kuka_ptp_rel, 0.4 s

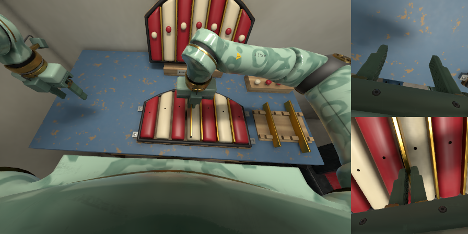R joints 84 22 -81 119 -146 124 52, 380 -45 90, 0 0 -100, 0 -100 0, 6. L joints 85 85 -74 127 124 -110 77, 375 380 126, 0 0 -100, 0 -100 0, 68. Torso joints 267. Base. Head 3 66. Camera 156 4 472, 41 2 -91, 5 -100 0

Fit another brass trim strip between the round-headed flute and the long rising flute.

R: PTP_REL {A1 -0.30, A2 -1.23, A3 -3.38, A4 -2.02, A5 0.65, A6 -4.60, A7 2.58}
R: GRIP(0.0)
L: PTP_REL {A1 0.02, A2 0.13, A3 0.04, A4 -0.02, A5 0.06, A6 0.04, A7 -0.17}
